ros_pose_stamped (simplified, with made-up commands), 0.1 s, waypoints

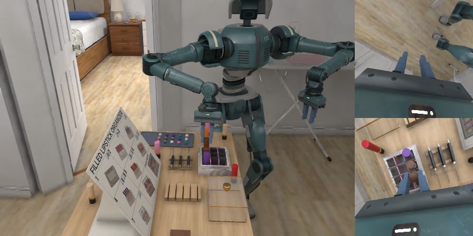R 431 -388 107, 34 -20 -92, -50 -87 0, 22. L 447 104 129, -1 0 -100, -100 -4 1, 33. Base. Camera 1400 -839 736, -85 28 -44, 32 95 -1
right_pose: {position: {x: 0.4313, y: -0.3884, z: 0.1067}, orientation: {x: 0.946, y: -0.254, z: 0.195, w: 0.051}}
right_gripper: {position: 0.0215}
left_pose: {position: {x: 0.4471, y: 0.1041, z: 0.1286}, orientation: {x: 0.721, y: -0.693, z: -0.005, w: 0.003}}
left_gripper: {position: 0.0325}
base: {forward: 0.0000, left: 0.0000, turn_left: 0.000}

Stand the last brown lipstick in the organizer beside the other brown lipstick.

right_pose: {position: {x: 0.4311, y: -0.3880, z: 0.0780}, orientation: {x: 0.945, y: -0.258, z: 0.195, w: 0.051}}
right_gripper: {position: 0.0126}
left_pose: {position: {x: 0.4475, y: 0.1036, z: 0.1293}, orientation: {x: 0.721, y: -0.693, z: -0.005, w: 0.003}}
base: {forward: -0.0001, left: -0.0002, turn_left: 0.000}
